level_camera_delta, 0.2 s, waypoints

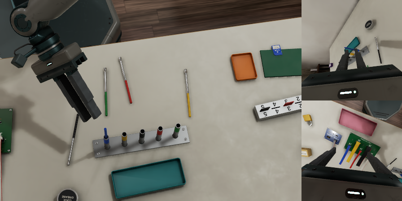R -498 1084 395, 0 100 0, 94 0 34, 128. L -88 1119 415, 51 53 -67, -71 70 2, 25. Camera 1258, 5 93 37, 100 -5 0

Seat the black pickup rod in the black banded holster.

R500500500500500500500 L490508509540535476500
